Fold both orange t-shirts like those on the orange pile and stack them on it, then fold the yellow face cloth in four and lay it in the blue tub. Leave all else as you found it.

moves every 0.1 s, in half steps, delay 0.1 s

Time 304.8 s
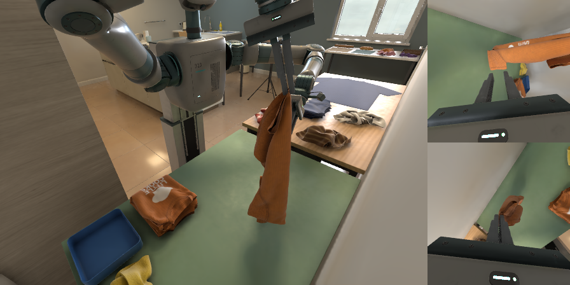C535 R545543364530595492408531526003e443492350 L567613414461563433455423454029e629558535

hold
hold
hold
hold
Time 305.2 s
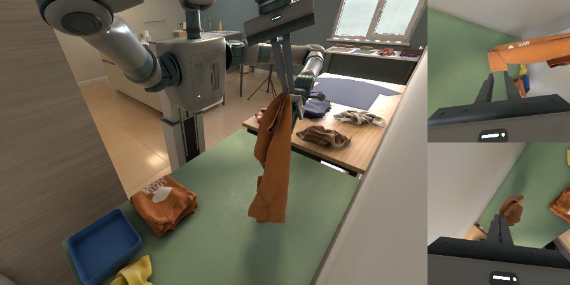C535 R545543364530595492408531526003e443492350 L567613414461563433455423454029e629558535

hold
hold
hold
hold
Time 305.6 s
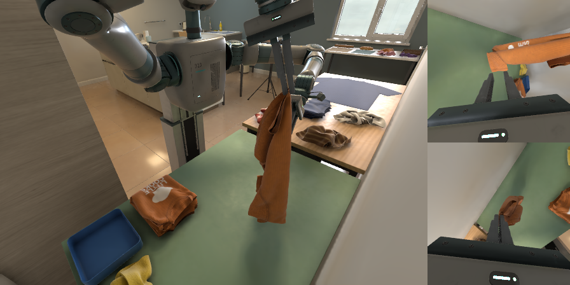C535 R545543364530595492408531526003e443492350 L567613414461563433455423454029e629558535

hold
hold
hold
hold
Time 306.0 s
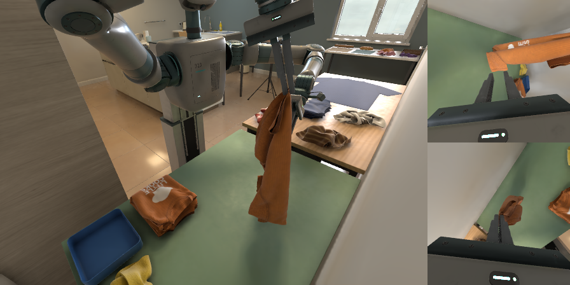C535 R545543364530595492408531526003e443492350 L567613414461563433455423454029e629558535

hold
hold
hold
hold
